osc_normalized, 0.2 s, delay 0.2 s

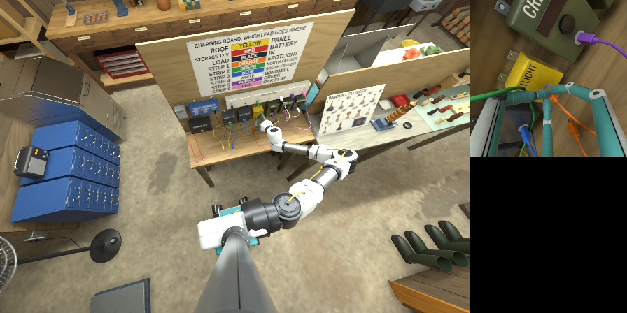R 671 -355 84, 84 0 -55, -55 0 -84, 2, tips 0 -1 195, 10 3 198, -10 3 198. Base. Camera 34 -24 1049, 37 -9 -93, -24 -97 -1

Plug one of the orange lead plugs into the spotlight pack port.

[0.007, -0.001, 0.001, 0.000, 0.000, 0.000, 0.84, 0.000, 0.000, 0.000, 0.000, 0.000, 0.000, 0.000, 0.000, 0.000, 0.000, 0.000, 0.000]
